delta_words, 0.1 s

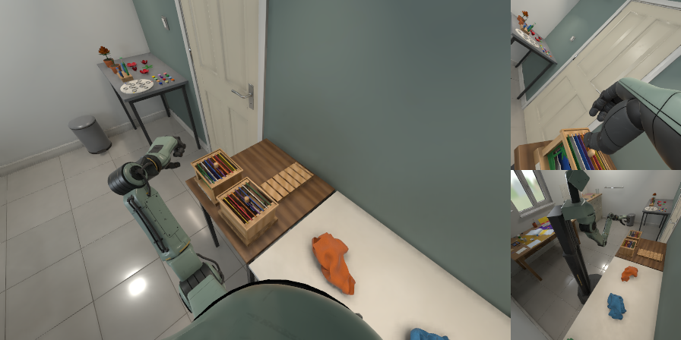R -295 534 558, 19 85 49, 3 -51 86, 34, tips 20 30 149, 30 82 150, 8 83 150, -13 48 80. Base. Head 17 47. Camera 791, 0 74 68, 100 0 0

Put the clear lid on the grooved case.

R left 16 up 5 near 13 tipaway 10 ccw 13 tipleft 1t500500500i500501500m500500499r500500500 B500500500
